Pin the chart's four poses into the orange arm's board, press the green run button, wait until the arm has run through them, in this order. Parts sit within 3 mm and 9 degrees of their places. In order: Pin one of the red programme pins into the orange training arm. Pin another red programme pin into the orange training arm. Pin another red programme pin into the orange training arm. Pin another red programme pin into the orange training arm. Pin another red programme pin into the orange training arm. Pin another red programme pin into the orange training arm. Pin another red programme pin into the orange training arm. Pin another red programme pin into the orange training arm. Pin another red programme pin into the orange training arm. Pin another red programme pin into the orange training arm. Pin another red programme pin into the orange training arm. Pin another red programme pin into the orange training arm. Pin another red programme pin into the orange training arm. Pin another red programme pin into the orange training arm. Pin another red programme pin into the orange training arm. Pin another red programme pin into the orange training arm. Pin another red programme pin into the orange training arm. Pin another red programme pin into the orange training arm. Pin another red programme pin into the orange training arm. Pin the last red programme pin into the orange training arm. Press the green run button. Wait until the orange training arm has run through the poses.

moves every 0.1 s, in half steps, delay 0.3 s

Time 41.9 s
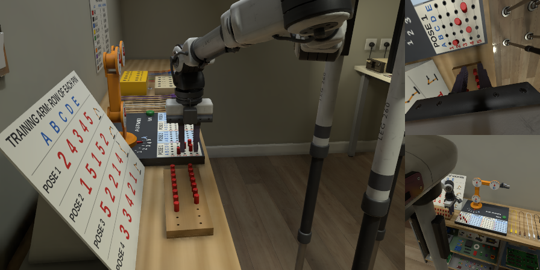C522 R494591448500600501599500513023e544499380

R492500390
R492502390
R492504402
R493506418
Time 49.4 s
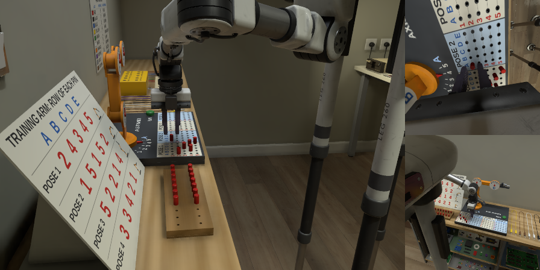C522 R480593488500600500599500513023e504503406

R528500396
R526500396
R526500396
R526500396e603494454
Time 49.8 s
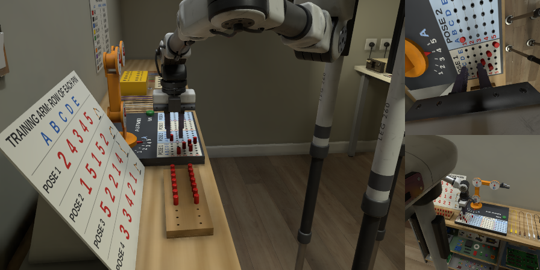C522 R484591471500600500599500513023e518499393

R526500396
R526500396
R526502396
R526502396
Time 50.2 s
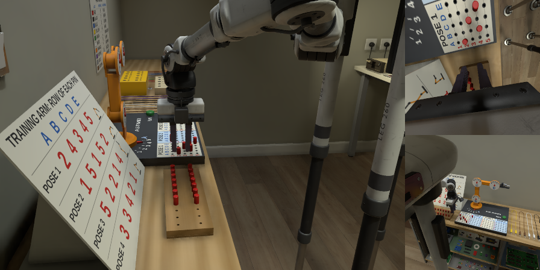C522 R490591449500600500599500513023e540497382

R526500394
R524502404
R519506421
R513514447
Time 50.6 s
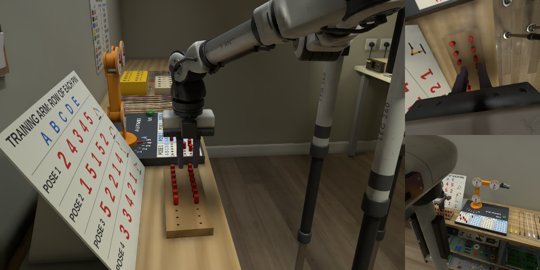C522 R495591427500600500599500513023e562495377

R506520474
R502518492
hold
R500502500
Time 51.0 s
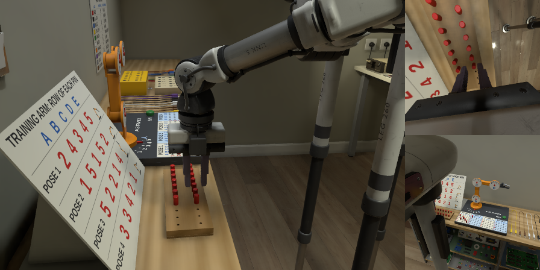C522 R500592410500600501599500513023e575495377

hold
hold
R500514500
R502526500
R502526500
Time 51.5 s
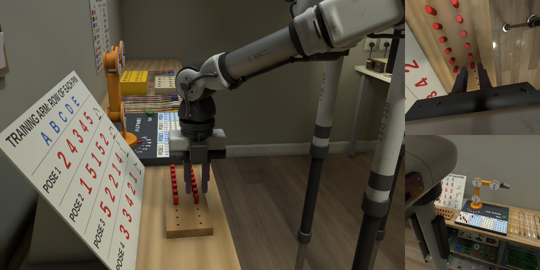C522 R500595409500600500599500513023e575497377

R500516500
R500508500
hold
hold
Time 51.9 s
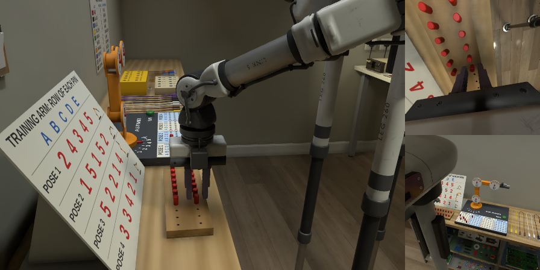C522 R500599409500600500599500513023e574499376

R500500500500500500477
hold
hold
hold
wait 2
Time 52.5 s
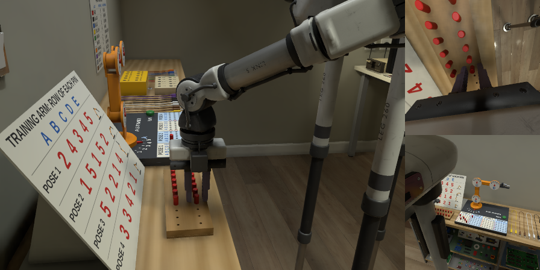C522 R500600409500600500599500513023e574500376

hold
hold
R500474500
R500450502
R499438516e514478507
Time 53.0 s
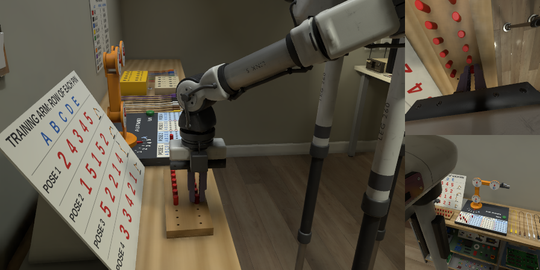C522 R500600409500600500599500513010e574500376

R498442538e510504499
R496464566e486510495
R495488588
R494500603
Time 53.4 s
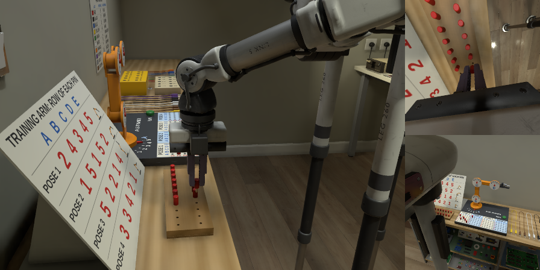C522 R500590411500600500599500513010e576495377

R494500605
R494500603
R496500602
R496500602502500500500
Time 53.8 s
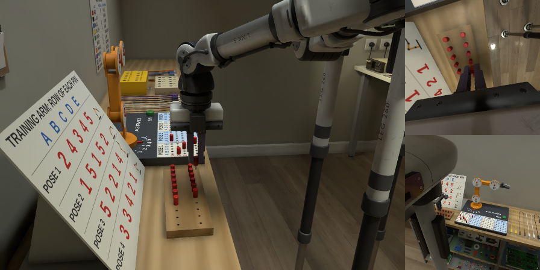C522 R499587430500600499599500513010e567496377

R496500602
R496500602
R496500602
R494500603
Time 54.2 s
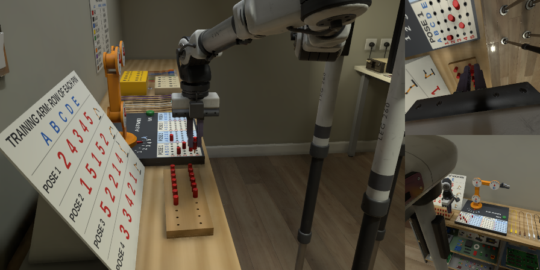C522 R498587452500600500599500514010e547497380

R494500601
R496500600
R496502598
R497508582
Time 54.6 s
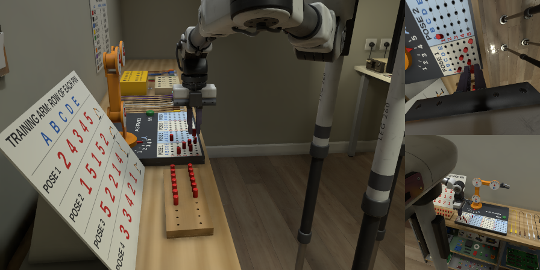C522 R497587473500600500599500513010e524498389

R497516558
R500528532
R501536512
R500526502
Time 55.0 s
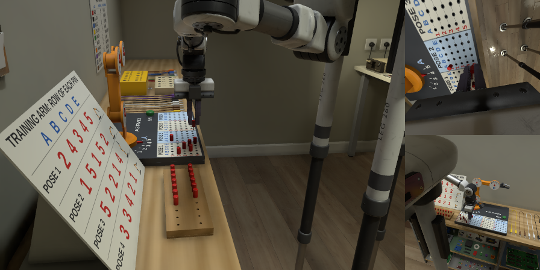C522 R496588492500600500599500513010e505501405

hold
R500500500
hold
hold
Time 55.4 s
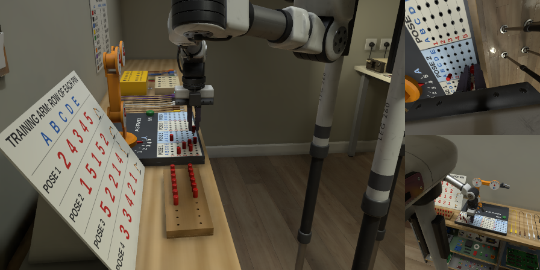C522 R496593495500600500599500513010e500505409

R500500498
hold
R500504498
R500508498
R500512500
R500514500
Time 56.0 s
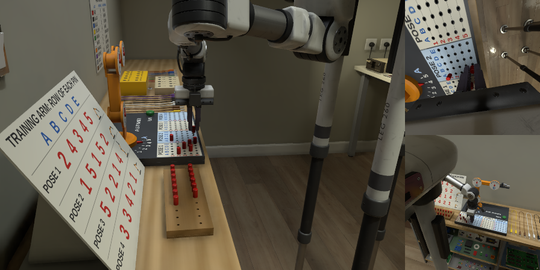C522 R496593495500600500599500513010e501505409

R500518500
R500520500
R500514500
hold
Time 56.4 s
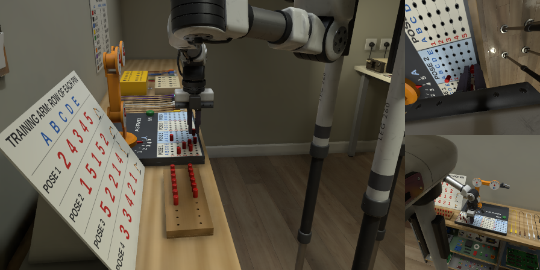C522 R496596495500600500599500513010e500506409

hold
R500504500500500498515
R500504500500500498513
R500504500500500500500
hold
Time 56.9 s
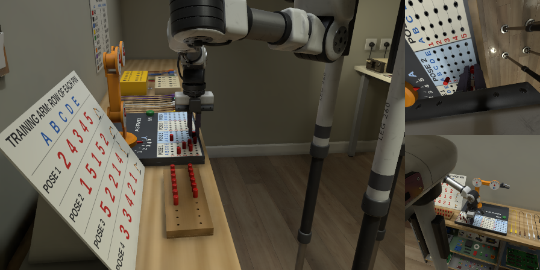C522 R496598495500600500599500513010e500508410

hold
hold
R500488500
R500468500
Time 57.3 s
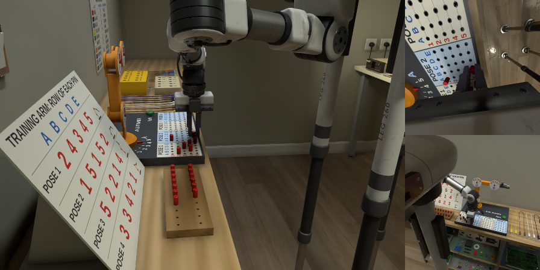C522 R496598495500600500599500513019e500508410

R497460488
R496470464
R496484436
R493494414
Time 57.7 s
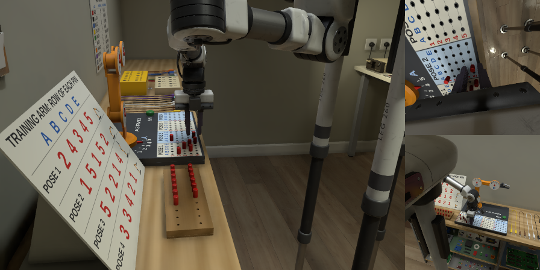C522 R496595495500600500599500513023e500506409

R492498404
R492500402
R492502400
R492502400
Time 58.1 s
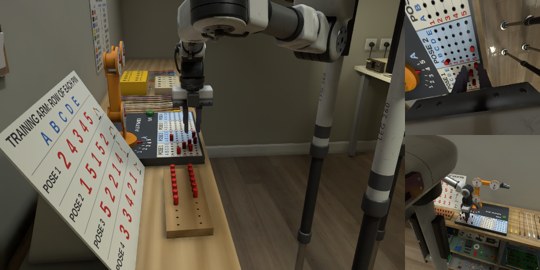C522 R494591483500600500599500513023e511502399

R492500400
R492500400
R492500400
R492500400
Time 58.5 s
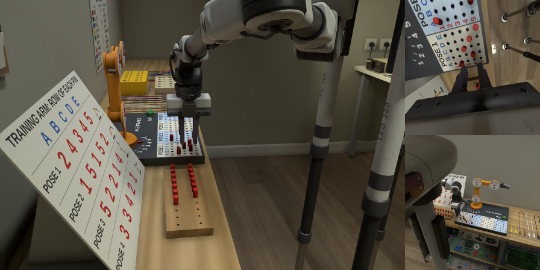C522 R493591461500600500599499513023e531499386

R492500400498500502500
R492500400e569504484
R492502400
R492502400
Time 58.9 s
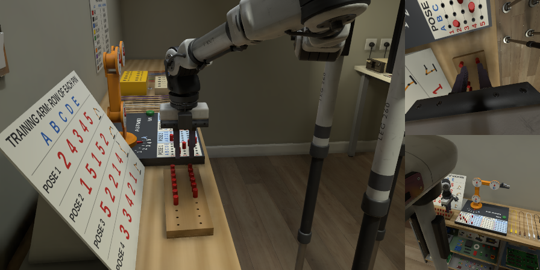C522 R492591440501600501599499513023e549497379

R495502408
R495506422
R497512446
R496520474
